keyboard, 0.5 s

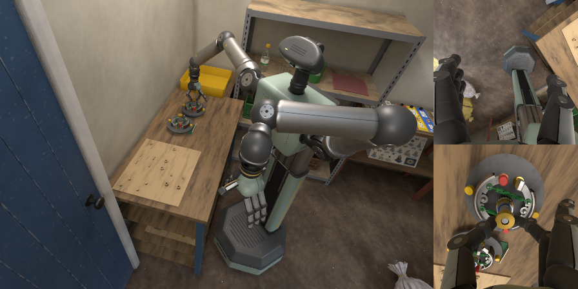R -86 1017 1508, 1 100 -1, 98 -1 19, 23, tips 0 -22 145, 23 85 142, 0 19 146, -23 88 141. L 125 626 404, 0 100 0, -52 0 86, 126, tips 0 76 145, 23 -74 147, 0 -74 147, -23 -74 147. Base. Camera 1135, 6 70 71, 100 -8 0

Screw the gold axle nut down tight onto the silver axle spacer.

R> f1 e63 x15 thumb 0 2 -1 index 0 0 1 middle 0 -2 -2 ring 0 -4 2
